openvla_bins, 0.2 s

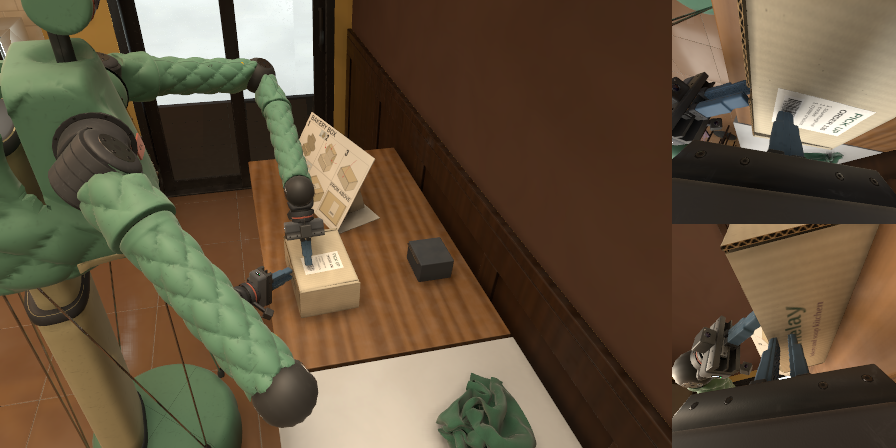R -144 149 1454, 72 -33 61, -8 83 55, 13. L -82 109 1450, 11 98 15, 97 -14 20, 0. Base. Camera 1895, 1 -79 -61

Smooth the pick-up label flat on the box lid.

121 129 127 128 128 128 31 133 108 123 128 128 128 0 128 128 128
